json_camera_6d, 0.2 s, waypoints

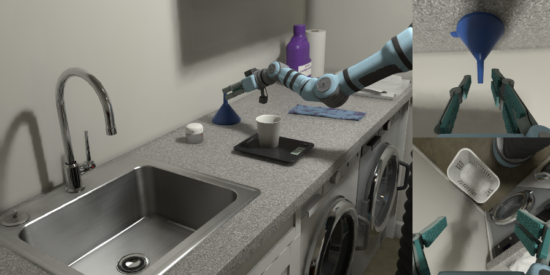R 1121 -281 1767, 5 93 36, -99 10 -12, 120. L 98 -174 1684, -64 22 73, -67 31 -68, 39. Camera 580, -5 -93 -36
{"right": {"position": [1.121, -0.281, 1.767], "rotation": [0.145, 0.354, -0.924, -0.988, 0.101, -0.116], "gripper": 0.120}, "left": {"position": [0.098, -0.174, 1.684], "rotation": [0.373, 0.927, 0.050, -0.669, 0.306, -0.678], "gripper": 0.039}}

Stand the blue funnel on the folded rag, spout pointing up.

{"right": {"position": [1.120, -0.281, 1.766], "rotation": [0.144, 0.353, -0.924, -0.988, 0.100, -0.116], "gripper": 0.120}, "left": {"position": [0.073, -0.165, 1.716], "rotation": [0.362, 0.930, 0.065, -0.669, 0.307, -0.677], "gripper": 0.036}}
